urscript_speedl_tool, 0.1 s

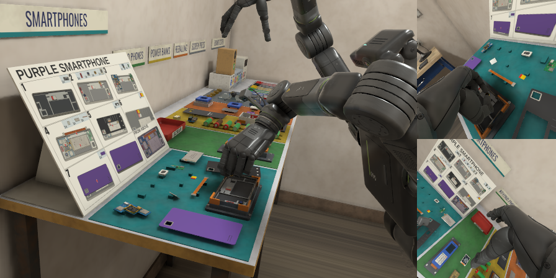R 108 45 1028, 0 100 0, -100 0 3, 96, tips 15 -12 123, 21 106 124, 4 106 125, -13 107 122, -28 104 102. L 84 352 768, -17 98 4, 67 9 74, 0, tips 18 -34 106, 19 -56 108, 7 -44 68, -10 -41 60, -21 -40 55. Base. Camera 386, 3 32 95, 100 -9 0

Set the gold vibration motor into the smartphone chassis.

speedl(in_tool([-0.002, 0.004, 0.002, 0.00, 0.00, 0.00]), a=5) # right
rq_move(0) # right
set_thumb([0.000, 0.000, 0.000]) # right
set_index([0.000, 0.000, 0.000]) # right
set_middle([0.000, 0.000, 0.000]) # right
set_ring([0.000, 0.000, 0.000]) # right
set_little([0.000, 0.000, 0.000]) # right
speedl(in_tool([-0.011, 0.005, 0.010, 0.00, 0.00, 0.00]), a=5) # left
rq_move(255) # left
set_thumb([0.000, 0.000, 0.000]) # left
set_index([0.000, 0.000, 0.000]) # left
set_middle([0.000, 0.000, 0.000]) # left
set_ring([0.001, 0.002, -0.020]) # left
set_little([0.000, 0.000, 0.000]) # left
set_base([0.000, 0.000, 0.00])
